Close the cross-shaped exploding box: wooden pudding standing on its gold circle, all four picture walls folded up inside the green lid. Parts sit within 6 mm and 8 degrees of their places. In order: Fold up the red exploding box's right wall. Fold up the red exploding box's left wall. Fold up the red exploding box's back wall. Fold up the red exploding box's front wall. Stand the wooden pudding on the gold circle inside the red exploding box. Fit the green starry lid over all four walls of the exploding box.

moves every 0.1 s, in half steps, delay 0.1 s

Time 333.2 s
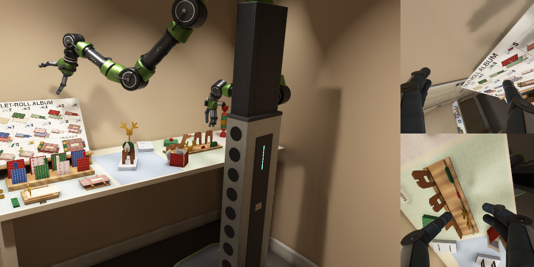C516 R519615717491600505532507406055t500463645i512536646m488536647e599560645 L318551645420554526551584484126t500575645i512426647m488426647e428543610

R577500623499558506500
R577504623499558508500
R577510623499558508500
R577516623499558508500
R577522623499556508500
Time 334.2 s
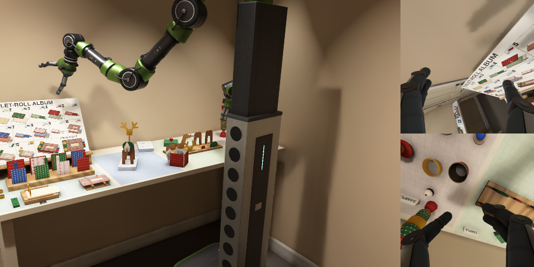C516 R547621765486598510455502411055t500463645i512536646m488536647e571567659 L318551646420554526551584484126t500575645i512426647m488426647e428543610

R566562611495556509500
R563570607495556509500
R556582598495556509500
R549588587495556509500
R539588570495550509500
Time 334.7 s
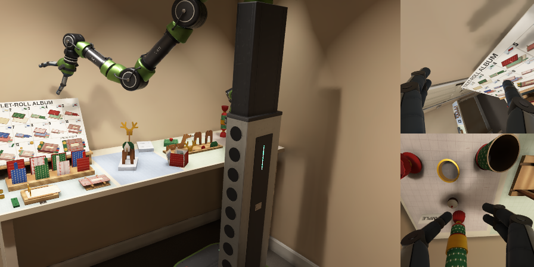C516 R559636787482598512424494435055t500463645i512536646m488536647e567566682 L318551646420554526551584484126t500575645i512426647m488426647e428543610

R530578552497542508500
R518554529497528506500
hold
hold
hold
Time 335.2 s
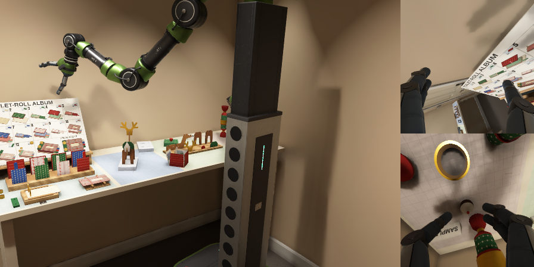C516 R563648796481597514412489454055t500463645i512536646m488536647e566562699 L318551646420554526551584484126t500575645i512426647m488426647e428543610

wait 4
R500500500
hold
hold
hold
R498514504t500504500i500496500m500496500
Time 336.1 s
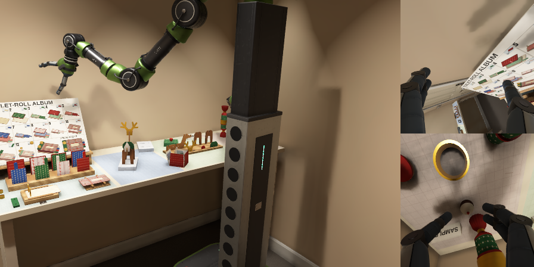C516 R563648796481597514412489454055t500463645i512536646m488536647e566561700 L318551646420554526551584484126t500575645i512426647m488426647e428543610

R495530509500498498500t500505500i500495500m500495500
R493542511t500505500i500495500m500495500
R491546511t500505500i500495500m500495500
R493540507t500505500i500495500m500494500
R496530503t500505500i500495500m500494500
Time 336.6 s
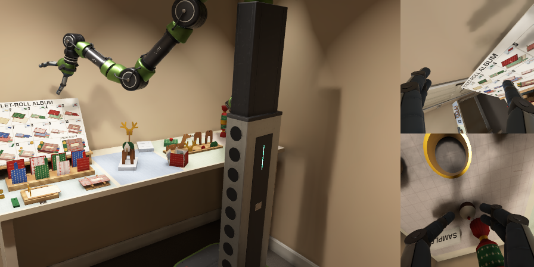C516 R562655798482597513412490454044t500469645i512530647m488530647e565559705 L318551646420554526551584484126t500575645i512426647m488426647e428543610

R498518502t500505500i500495500m500494500
Rt500505500i500495500m500494500
Rt500505500i500495500m500494500
Rt500505500i500495500m500494500
Rt500501500i500495500m500499500
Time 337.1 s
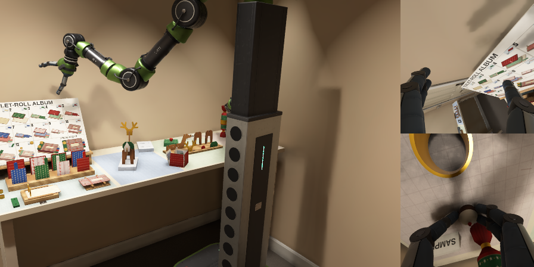C516 R561658798482597514412490453029t500476646i512523647m488522647e564557709 L318551646420554526551584484126t500575645i512426647m488426647e428543610

Rt500502499i500499499m500498499
Rt500505498i500497499m500495498
Rt500509497i500495498m500493497
Rt500510497i500494498m500492498
hold
Rt500508498
hold
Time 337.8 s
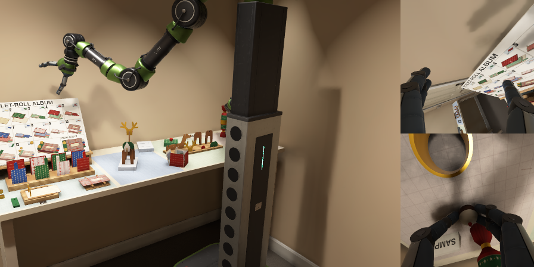C516 R561658798482597514412490454027t500478645i512522646m488522647e564557709 L318551646420554526551584484126t500575645i512426647m488426647e428543610

hold
hold
R507476493
R514450486
R515420476500494500500
R511404465500488498500
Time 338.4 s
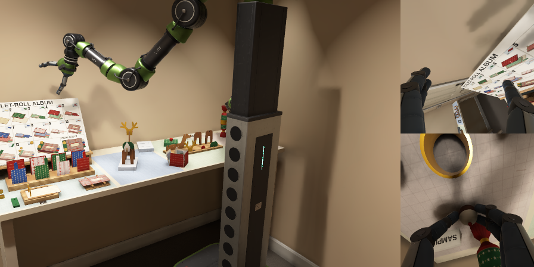C516 R562654798482597514412490453027t500477645i512522646m488521647e565559706 L318551646420554526551584484126t500575645i512426647m488426647e428543610

R494396455501474496500
R475396444501464492500
R460404434501454492500
R449414423501450490500
R445426414501448490500
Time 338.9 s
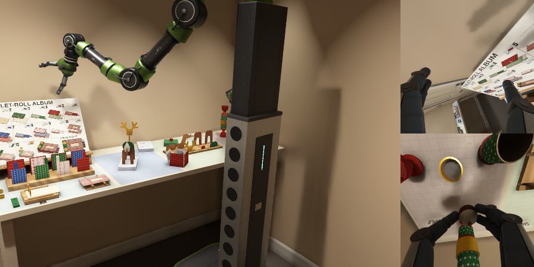C516 R559634788483598511423494436027t500477645i512522646m488521647e566565688 L318551646420554526551584484126t500575645i512426647m488426647e428543610

R439436407501448492500
R436446405499448492500
R434454401499448494500
R434464399499448494500
R432470399499450494500
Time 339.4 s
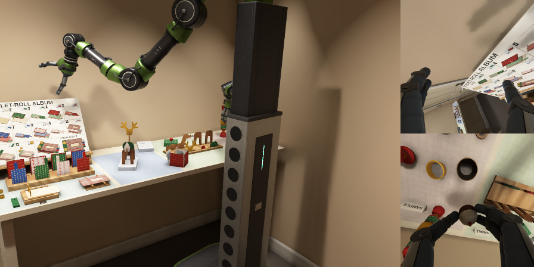C516 R547623769487599506450498413027t500477645i512522646m488521647e568567669 L318551646420554526551584484126t500575645i512426647m488426647e428543610

R432474399499450494500
R431478396499450496500
R431484394497448496500
R431488394496448498500
R431490396496448498500
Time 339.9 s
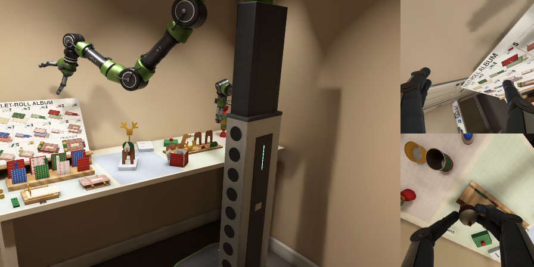C516 R533618748490600501483500401027t500477645i512522646m488521647e575566655 L318551646420554526551584484126t500575645i512426647m488426647e428543610

R431494396496448498500
R433496397496448498500
R431500394496448499500
R431502394496450499500
R431506394494450499500
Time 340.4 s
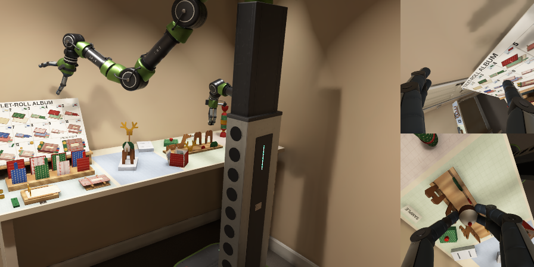C516 R519617727494600496519498402027t500477645i512522646m488521647e584564649 L318551646420554526551584484126t500575645i512426647m488426647e428543610

R431508396494450499500
R431510394494448501500
R431514394494448501500
R431516394492448501500
R431518396492450503500
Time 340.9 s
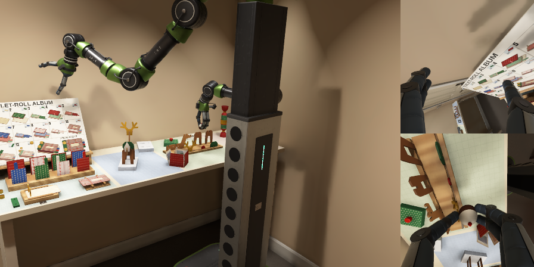C516 R505619706497600492552495415027t500477645i512522646m488521647e591564654 L318551646420554526551584484126t500575645i512426647m488426647e428543610

R431522396492450503500
R431526396492450503500
R431528396492448503500
R432532399491448505500
R432536401491448505500
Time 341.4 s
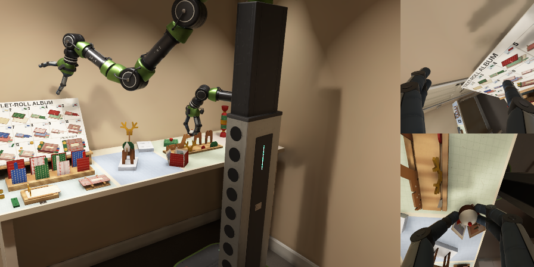C516 R491624685500599486578491438027t500477645i512522646m488521647e590565661 L318551646420554526551584484126t500575645i512426647m488426647e428543610

R434544401491450505500
R435550407491452505500
R446556420491456505500
R460554438491462505500
R475540462
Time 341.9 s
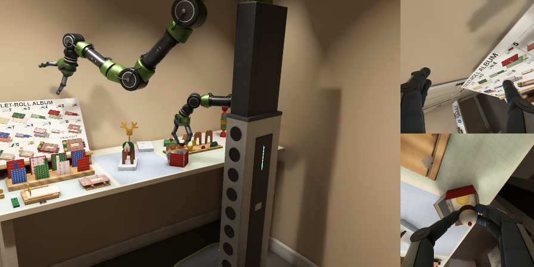C516 R478633667503598482594491468027t500477645i512522646m488521647e580567666 L318551645420554526551584484126t500575645i512426647m488426647e428543610

R488522480496488503500
hold
hold
hold
R502498500
hold
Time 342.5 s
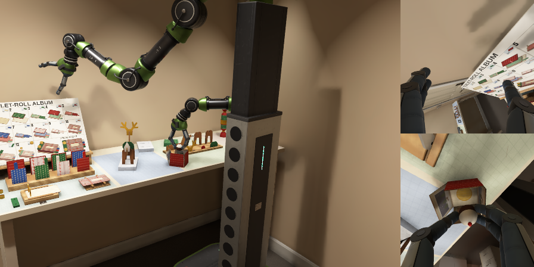C516 R476637663503598480597492476027t500477645i512522646m488521647e577567666 L318551645420554526551584484126t500575645i512426647m488426647e428543610

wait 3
R504498501
hold
hold
R504520501
R504540501
R504552501
R502552500
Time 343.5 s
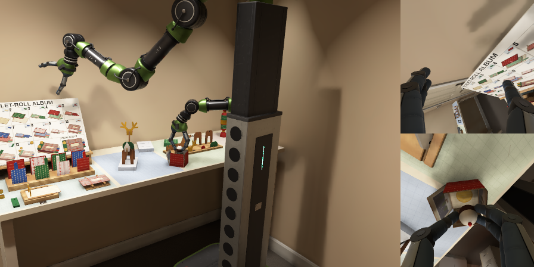C516 R476641663503598480597492476027t500477645i512522646m488521647e576567666 L318551645420554526551584484126t500575645i512426647m488426647e428543610

R502548500
R502542500
R504538501
R504536501
R504536501
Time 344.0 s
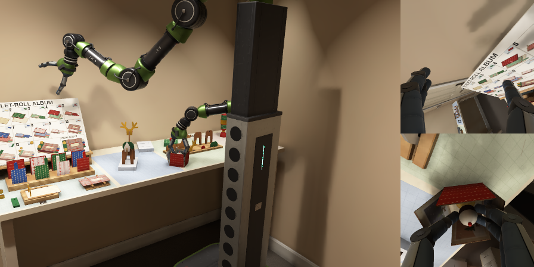C516 R476650663503598480597492476027t500477645i512522646m488521647e574567667 L318551646420554526551584484126t500575645i512426647m488426647e428543610

R502536500
R502534500
R502532500
R502522498
hold
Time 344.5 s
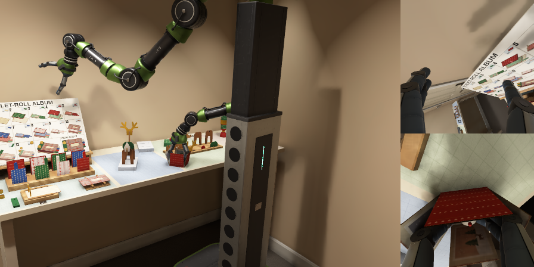C516 R476657663503598480597492476027t500477645i512522646m488521647e571567667 L318551646420554526551584484126t500575645i512426647m488426647e428543610

hold
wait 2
Rt500504499i500497499m500496499
R502500500t500501500i500500501m500500501
R502498500t500498500i500502500m500502500
R502496500t500497500i500503500m500503500
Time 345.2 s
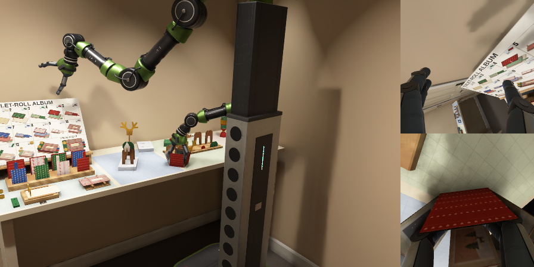C516 R476658663503598480597492476028t500477645i512522646m488522647e571567667 L318551646420554526551584484126t500575645i512426647m488426647e428543610

R502490500t500497500i500503500m500503500
R502482500m500502500
R504466501m500503500
R504450501t500499500i500501500
R502436500i500501500m500501499
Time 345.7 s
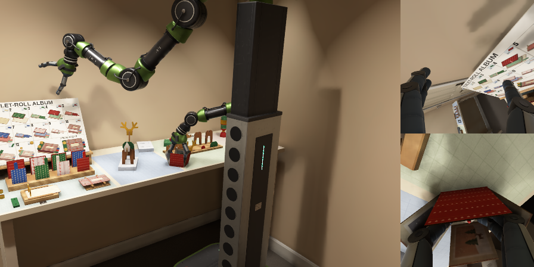C516 R476656663503598480597492476035t500474645i512525647m488525647e572567667 L318551645420554526551584484126t500575645i512426647m488426647e428543610

R502428500
R502428498
R504434499
R502452498
hold
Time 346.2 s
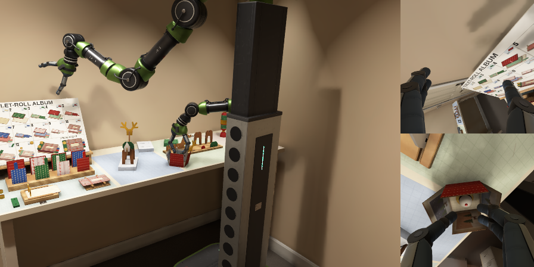C516 R476642663503598480597492476036t500473645i512526647m488526646e576567666 L318551645420554526551584484126t500575645i512426647m488426647e428543610

hold
hold
hold
R498496500508498497500t500495500i500505500m500504500
R496494499519498492500t500487500i500513500m500513500
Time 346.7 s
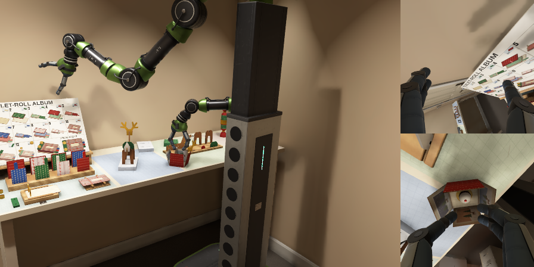C516 R476639663503598480597492476036t500473645i512526647m488526646e577567666 L318551646420554526551584484126t500575645i512426647m488426647e428543610

R492492497528496489500t500479500i500521500m500521500
R492494497530496488500t500475500i500526500m500526500
R494504497523496491500t500473500i500528500m500528500
R498516498t500473500i500527500m500528500
R500522500t500483500i500516500m500516500
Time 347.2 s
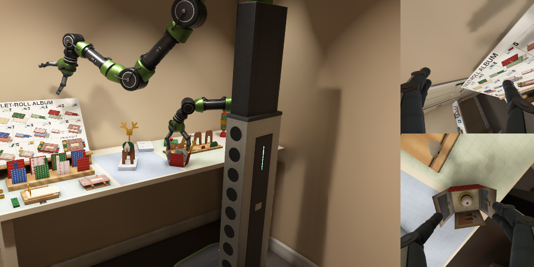C516 R475639663510599496597489477100t500441646i512558647m488558647e572567667 L318551645420554526551584484126t500575645i512426647m488426647e428543610

R504524501t500488499i500511499m500511499
R506518499
R508510499
R508506497500500502500m500501500
R508504497501502506500
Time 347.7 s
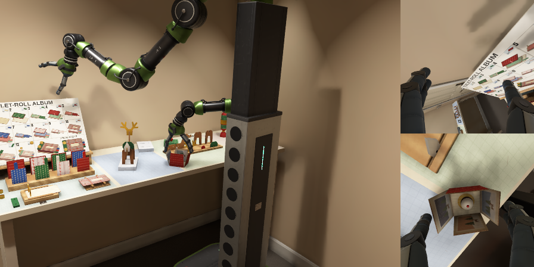C516 R475643663510599498597489477126t500425645i512574647m488574646e571567667 L318551646420554526551584484126t500575645i512426647m488426647e428543610

R508508499503502510500
R508512499504500515500
R508514499504500515500
R508512497502500512500
R506508499501500508500
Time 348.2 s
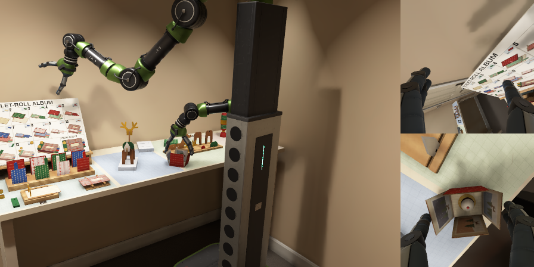C516 R476645663503600500597497476126t500424645i512574646m488574646e574567667 L318551645420554526551584484126t500575645i512426647m488426647e428543610

R504502499
hold
hold
Rt500505500i500495500m500495500
Rt500513500i500488500m500487500
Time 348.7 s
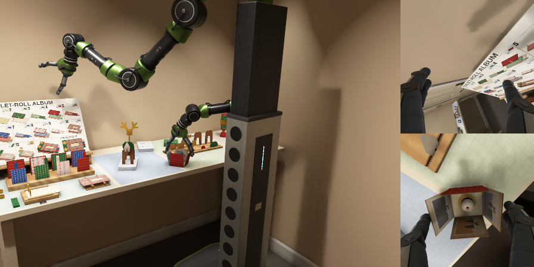C516 R476646663500600500597500476126t500425645i512574647m488574646e576567668 L318551645420554526551584484126t500575645i512426647m488426647e428543610

Rt500513500i500488500m500488500
Rt500512500i500489500m500489500
Rt500512500i500489500m500489500
Rt500503500i500498500m500498500
Rt500506501i500495501m500495501
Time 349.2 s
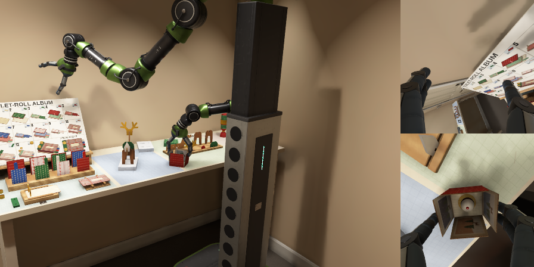C516 R476645663500600500597500476095t500443646i512556647m488556647e576567668 L318551646420554526551584484126t500575645i512426647m488426647e428543610

Rt500501500i500501500m500501500
Rt500504500i500497500m500497500
Rt500501499i500499499
Rt500501500i500497500m500497500
Rt500503500
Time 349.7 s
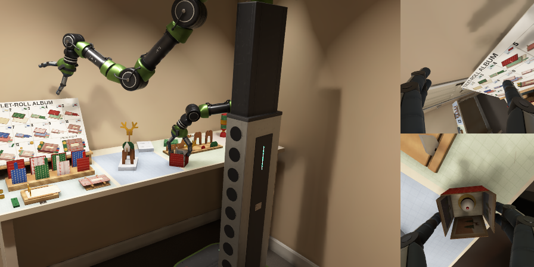C516 R476645663500600500597500476090t500447645i512554647m488554647e576567668 L318551645420554526551584484126t500575645i512426647m488426647e428543610

Rt500501500i500498500
Rt500503500
Rt500506500i500495500m500496500
Rt500507500i500494500m500494500
Rt500504500i500496500m500495500
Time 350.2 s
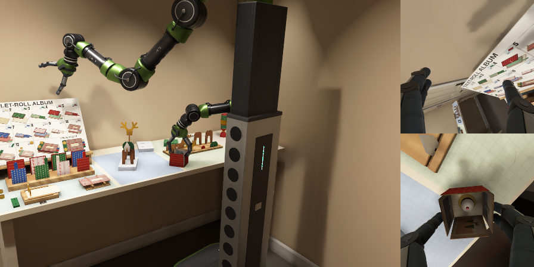C516 R476645663500600500597500476082t500451646i512550647m488551647e576567668 L318551645420554526551584484126t500575645i512426647m488426647e428543610

Rt500499500i500499500m500498500
Rt500497500i500501500m500501500
Rt500496500i500502500m500502500
hold
Rt500498500i500502500m500502500
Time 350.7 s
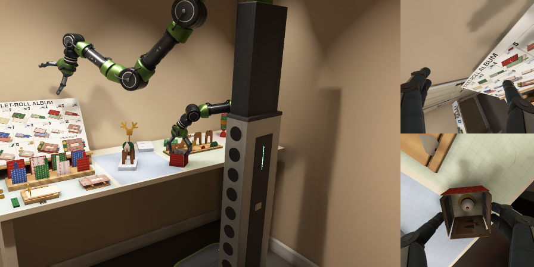C516 R476645663500600500597500476081t500451646i512549647m488549647e576567668 L318551645420554526551584484126t500575645i512426647m488426647e428543610

Rt500498500
Rt500497500i500503500m500503500
Rt500495500i500505500m500505500
Rt500490500i500510500m500510500
R502498500
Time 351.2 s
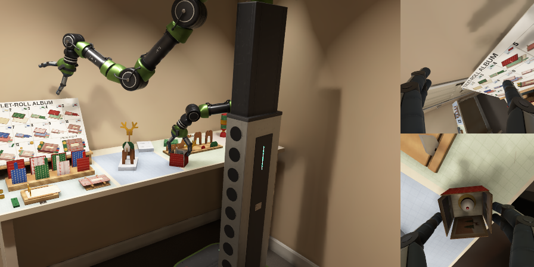C516 R476645663500600500597500476090t500446646i512553647m488553647e576567668 L318551645420554526551584484126t500575645i512426647m488426647e428543610

hold
R502496500
R502492500
R504486501
R504476501
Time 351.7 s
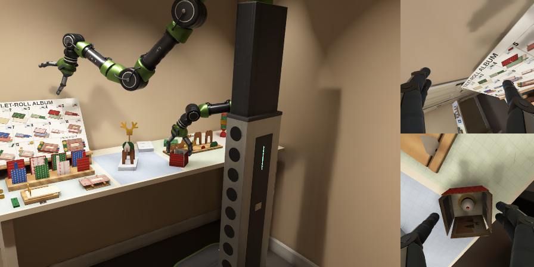C516 R476645663501600500597499476104t500439646i512560647m488560647e576567668 L318551646420554526551584484126t500575645i512426647m488426647e428543610

R504468501
R504464501
R502466498
R502476498
hold
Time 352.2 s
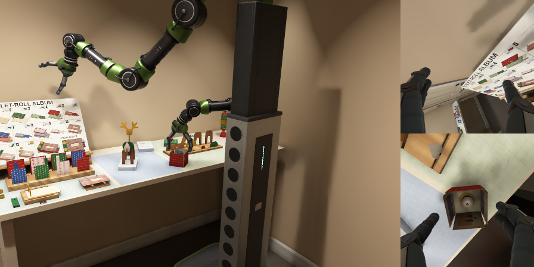C516 R476639663500600500597500476104t500439646i512560647m488560647e578567668 L318551645420554526551584484126t500575645i512426647m488426647e428543610

R502494500
hold
hold
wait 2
R499488522500504502500t500508500i500493500m500493500
R494476548500510502500t500511500i500489500m500490500
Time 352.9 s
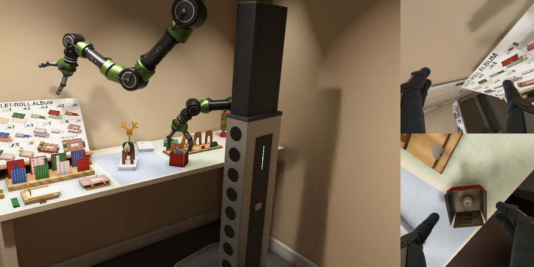C516 R476638663500600500597500476104t500439646i512560647m488560647e578567668 L318551646420554526551584484126t500575645i512426647m488426647e428543610

R488462579500516500500t500511500i500489500m500490500
R483456603500520500500t500511500i500489500m500490500
R479454618502522500500t500511500i500489500m500489500
R478458626502524500500t500511500i500489500m500489500
R477464630502524500500t500511500i500488500m500489500
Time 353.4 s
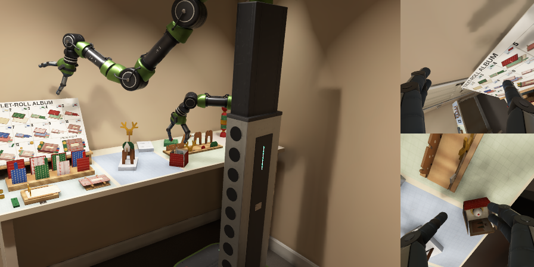C516 R473631680500600500594500465070t500456646i512543647m488544647e576567666 L318551646420554526551584484126t500575645i512426647m488426647e428543610

R477468632502524500500t500510500i500490500m500489500
R477474632502524500500t500504499i500497499m500497499
R477480634502524500500t500503500i500497500m500497500
R479488634500524500500t500502500i500498500m500498500
R476494636500524500500t500506499i500495499m500495499
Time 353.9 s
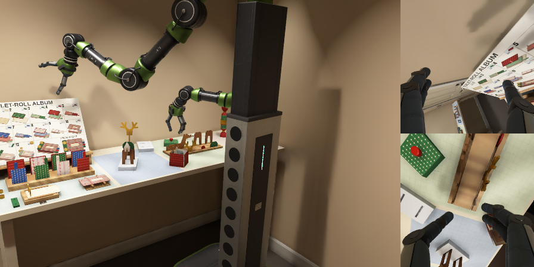C516 R467625707500600500586500450051t500466645i512533647m488534647e565567668 L318551645420554526551584484126t500575645i512426647m488426647e428543610

R477504634502524500500t500502500i500499500m500499500
R477512634502524500500t500499500i500499500m500498500
R479526630502524500500t500498500
R480540626502526502500t500499500m500499500
R481560615502526500500
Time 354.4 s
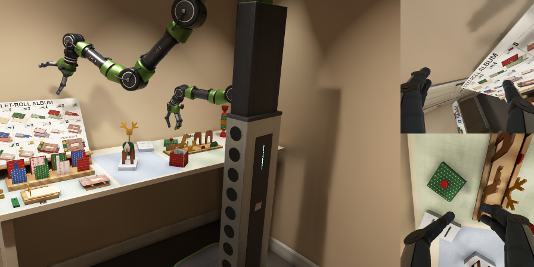C516 R461628733500600499577500436046t500468645i512531647m488531647e551565677 L318551646420554526551584484126t500575645i512426647m488426647e428543610

R483576601502524500500
R488584575502520500500
R494578550502516502500
R499554524502512502500
hold
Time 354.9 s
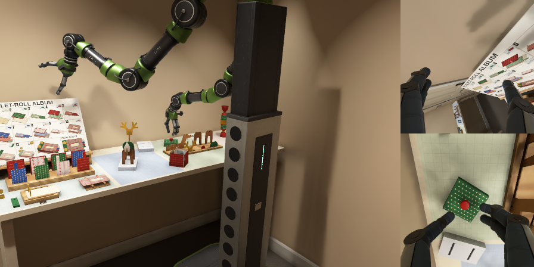C516 R458643750500600500567500425046t500468645i512531647m488531647e538559689 L318551646420554526551584484126t500575645i512426647m488426647e429543610

R502510502
hold
hold
hold
R500510502t500504500i500496500m500496500
